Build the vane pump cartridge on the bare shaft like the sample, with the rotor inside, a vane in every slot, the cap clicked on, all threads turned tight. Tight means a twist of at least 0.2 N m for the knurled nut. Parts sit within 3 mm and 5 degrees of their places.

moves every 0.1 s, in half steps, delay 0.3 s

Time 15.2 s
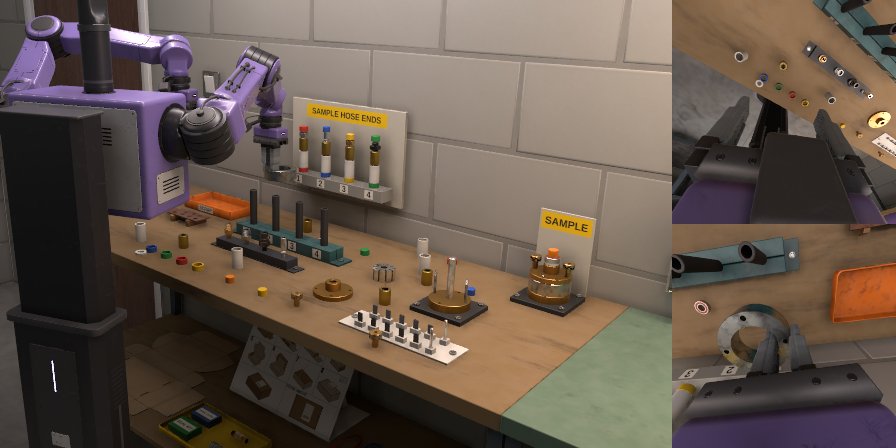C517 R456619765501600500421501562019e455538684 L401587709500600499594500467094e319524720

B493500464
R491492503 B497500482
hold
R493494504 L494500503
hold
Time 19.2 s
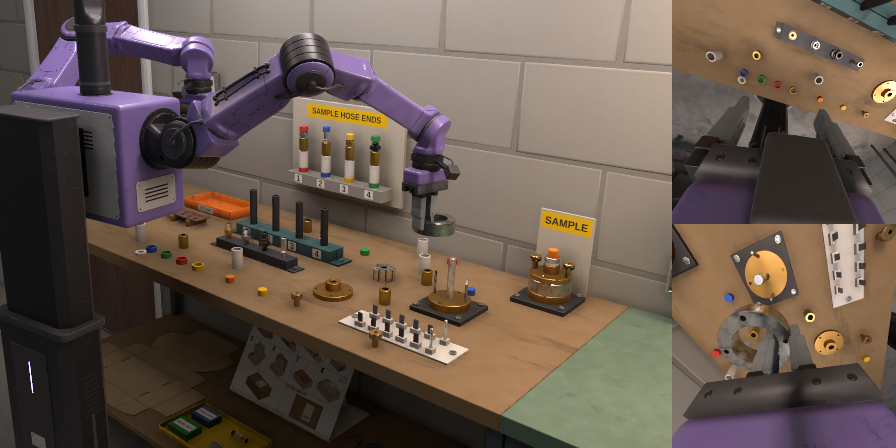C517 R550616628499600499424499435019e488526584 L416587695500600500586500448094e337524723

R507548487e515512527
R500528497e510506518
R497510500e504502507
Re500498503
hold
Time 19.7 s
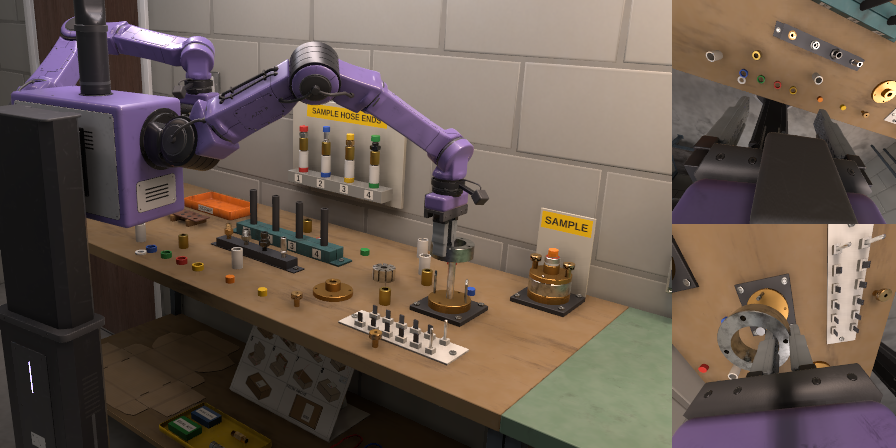C517 R560626613500600499436499423019e491530587 L416587695500600500586500448094e337524723

R497492500503500497500
hold
hold
R499492501504500499500
hold
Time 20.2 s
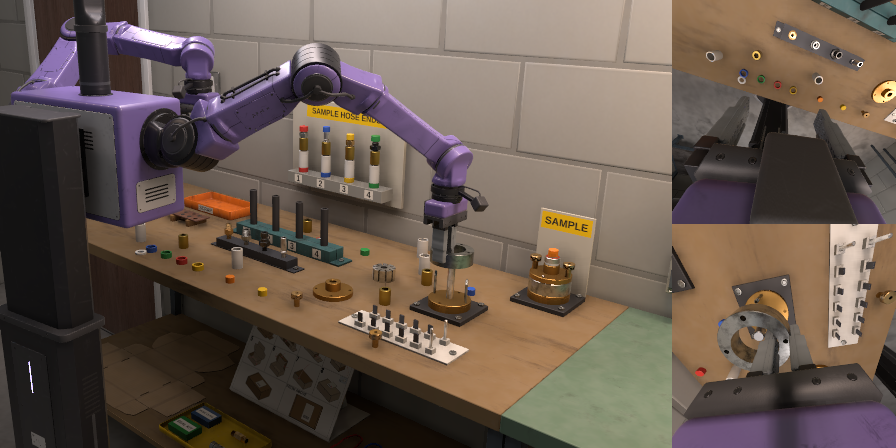C517 R560629613500600499436499423019e492531588 L416587695500600500586500448094e337524723

hold
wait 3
R496490504
hold
hold
hold
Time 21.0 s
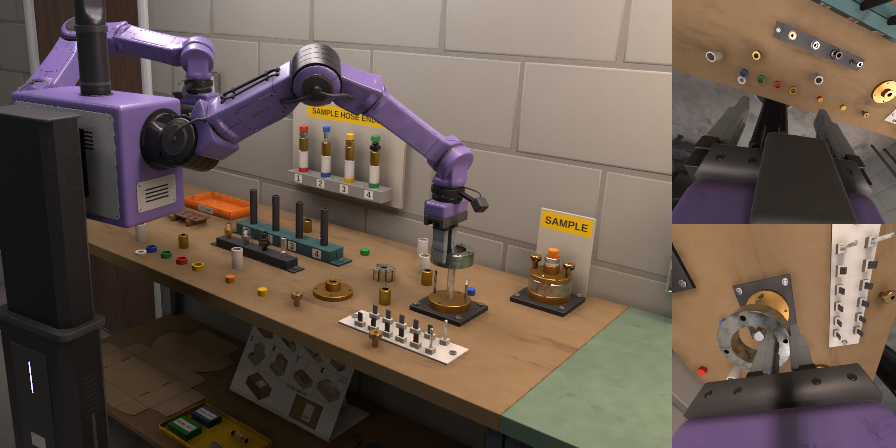C517 R560629613500600500436500423019e492531588 L416587695500600500586500448094e337524723

R499490501
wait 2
R499506499e504500513
R500518497503504497500e511504523
R500530494
R501530496503506497500
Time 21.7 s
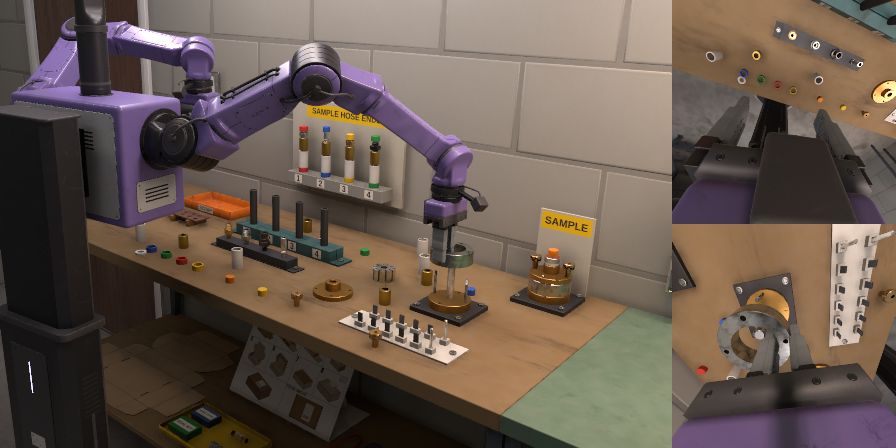C517 R560628613500600500436500423019e492531588 L416587695500600500586500448094e337524723

R500528494
R500522497501502499500
hold
hold
R497498500
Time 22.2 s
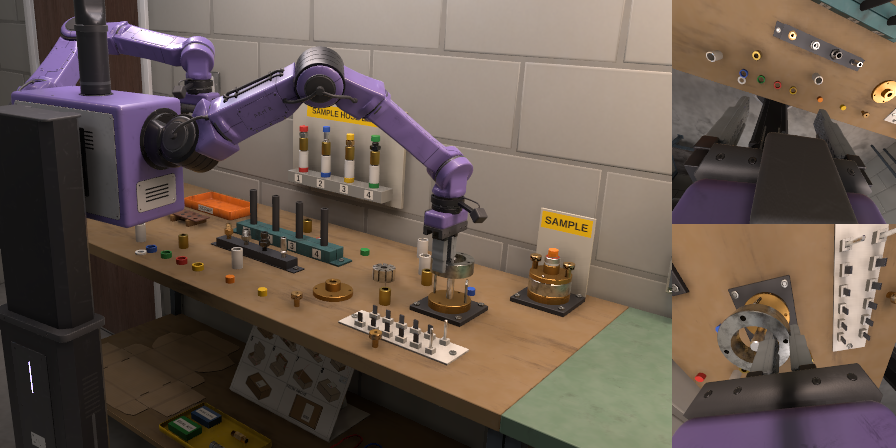C517 R560635612500600501434500425019e493533591 L416587695500600500586500448094e337524723

hold
hold
hold
R497498500
R499504501
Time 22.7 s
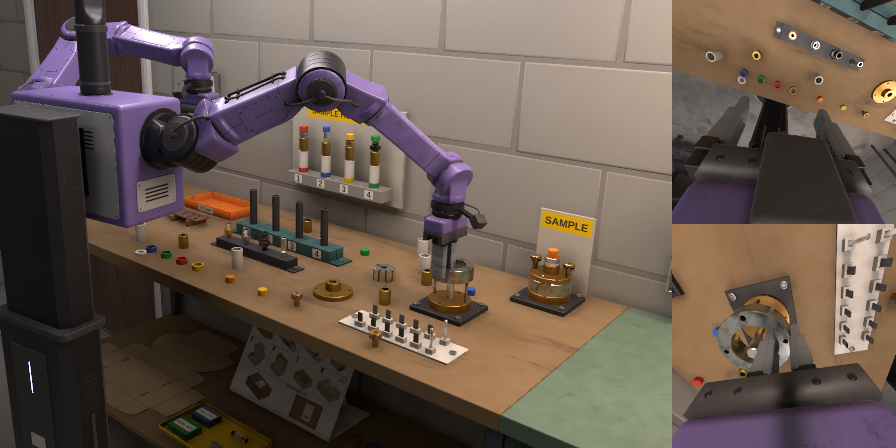C517 R560637612500600500434500425019e494534591 L416587695500600500586500448094e337524723

R499508501
R500504503
hold
R496494501503502497500
hold
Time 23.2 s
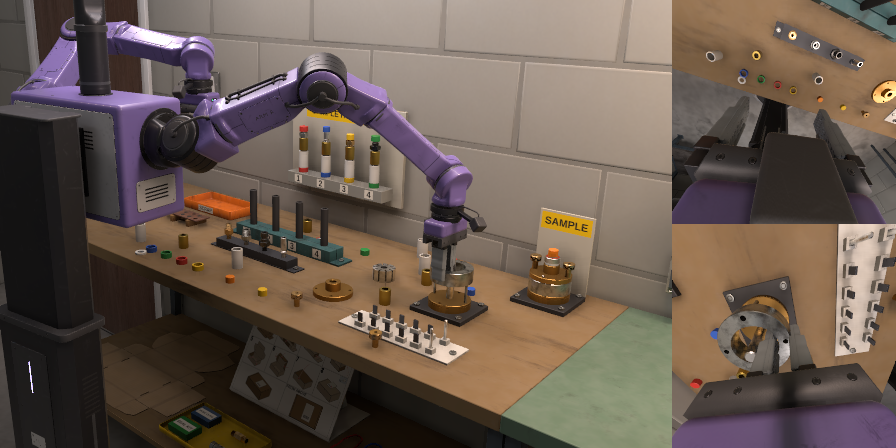C517 R560639612500600500434500425019e495535591 L416587695500600500586500448094e337524723

R497494500
R500492500501500499500
R501492499501498499500
R500494500
R499498501
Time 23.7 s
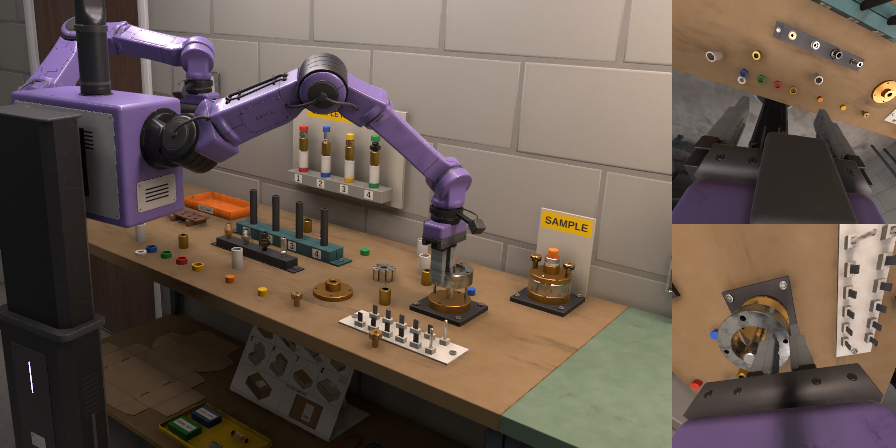C517 R560640612500600501433501426019e495535591 L416587695500600500586500448094e337524723

R499498501500500497500
hold
hold
hold
R499510501
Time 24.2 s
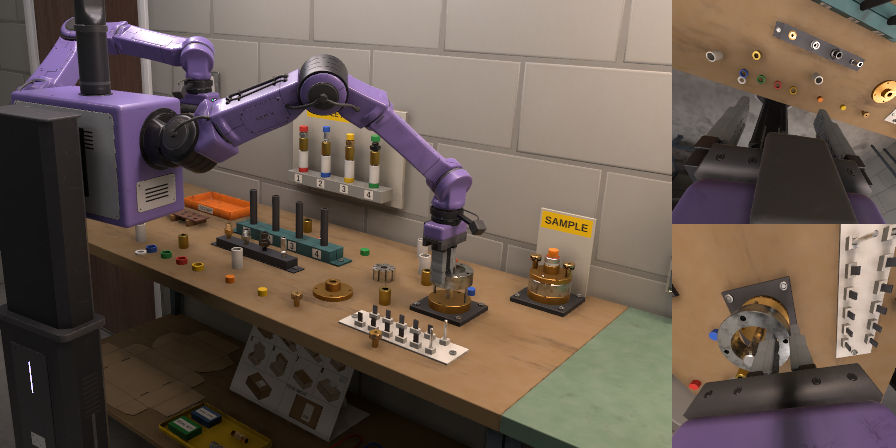C517 R560640612500600500434500425019e495536591 L416587695500600500586500448094e337524723

R499528501
R497544500
R500546500
R500530500
R500518500501500499510
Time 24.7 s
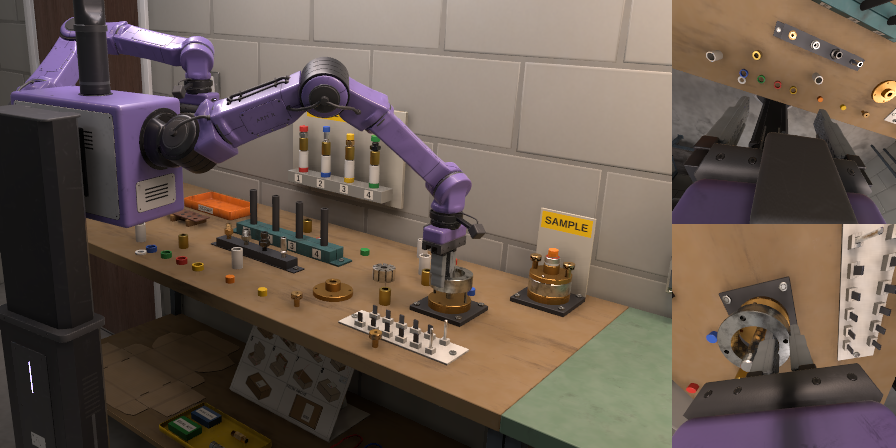C517 R560643612500600500434500425019e496537592 L416587695500600500586500448094e337524723

R499506501501502499505
R497498500
R497478500
R499448499
R499408499
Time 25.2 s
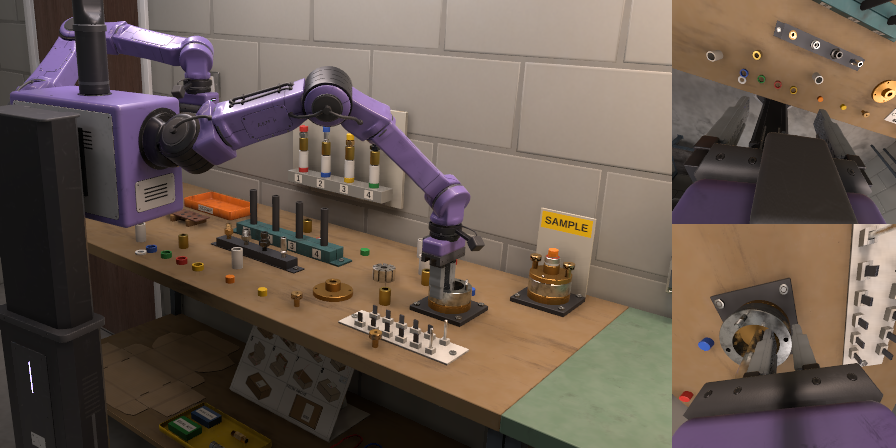C517 R560649612501600500433501425025e498541592 L416587695500600500586500448094e337524723

R496378499
R497360500e459424501
R493366507e456422524
R479418538e464438552
R458480575499502501540
